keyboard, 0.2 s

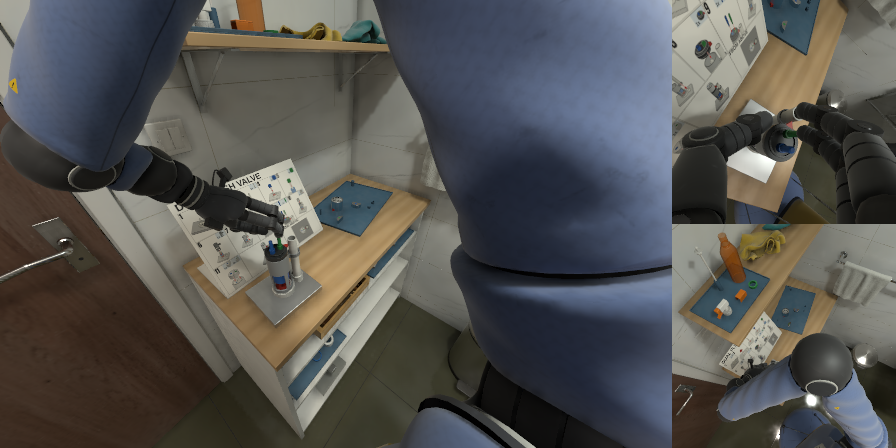R -169 345 445, 48 76 43, 88 -40 -27, 27, tips 0 -25 177, 15 23 178, -15 27 178. Base. Head -27 37. Camera 570, 0 60 80, 100 0 0

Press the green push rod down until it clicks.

> d2 r11 s1 x5 middle 0 -1 0
